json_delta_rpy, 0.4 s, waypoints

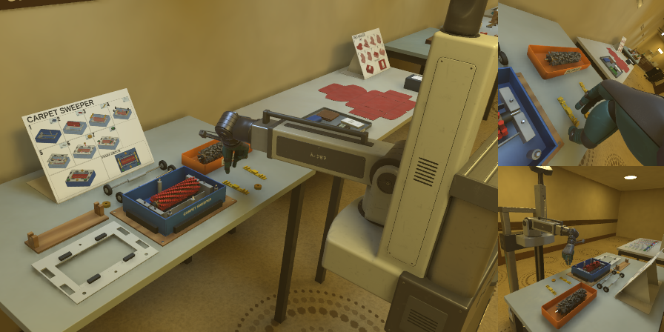R 627 -39 116, 1 1 -100, 39 -92 0, 33, tips 15 21 122, 23 69 123, 6 69 123, -9 32 79, -18 32 70. Base. Camera -285 1101 912, 52 -71 -48, -78 -62 8

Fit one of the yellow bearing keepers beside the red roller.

{"arm": {"position": {"x": -20.2, "y": -49.1, "z": -17.9}, "rotation": {"roll": -0.1, "pitch": 0.2, "yaw": -22.2}, "grip": 0.25, "thumb": {"thumb_x": 0.0, "thumb_y": 5.3, "thumb_z": 0.0}, "index": {"index_x": 0.0, "index_y": -2.3, "index_z": 0.0}, "middle": {"middle_x": 0.0, "middle_y": -1.7, "middle_z": 0.0}, "ring": {"ring_x": -0.1, "ring_y": -0.2, "ring_z": -0.8}, "little": {"little_x": 0.0, "little_y": 0.0, "little_z": 1.0}}, "base": {"forward": 0.0, "left": -0.2, "turn_left": 0.0}}
